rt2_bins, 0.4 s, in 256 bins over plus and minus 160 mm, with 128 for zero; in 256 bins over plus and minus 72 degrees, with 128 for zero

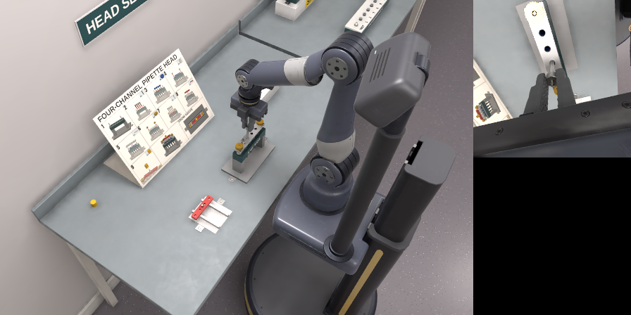R 374 -24 193, 0 1 -100, -100 1 0, 14. Base. Camera -111 793 1262, 33 -51 -79, -84 -55 1

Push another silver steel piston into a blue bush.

0 128 128 103 128 128 128 254 128 128 128
